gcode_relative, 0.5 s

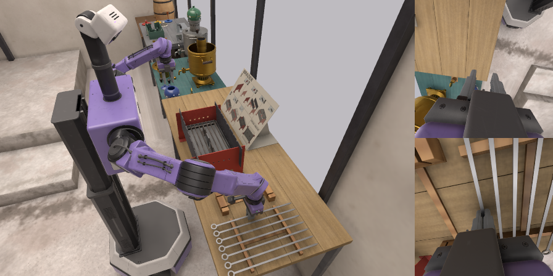R 481 -386 23, 0 0 -100, 0 -100 0, 6. L 324 473 232, 0 0 -100, -100 1 0, 35. Base. Camera 163 -889 991, 20 71 -67, 95 -30 -3

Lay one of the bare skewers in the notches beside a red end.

T1 G91 G1 X-1.4 Y13.8 Z31.6 A0.0 B0.0 C0.0 S0.3
